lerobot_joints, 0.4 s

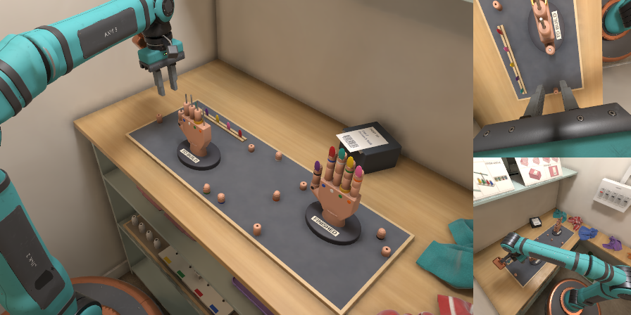R joints -39 -7 101 -4 88 -69, 479 313 1018, 2 -8 -100, -95 -30 1, 31. Camera 225 -632 1604, 33 68 -66, 90 -44 0
{"j1.pos": -38.6, "j2.pos": -6.5, "j3.pos": 100.6, "j4.pos": -4.2, "j5.pos": 87.7, "j6.pos": -68.9, "grip.pos": 28}

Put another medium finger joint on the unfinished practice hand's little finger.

{"j1.pos": -44.0, "j2.pos": -3.3, "j3.pos": 106.9, "j4.pos": -0.5, "j5.pos": 76.8, "j6.pos": -63.7, "grip.pos": 28}
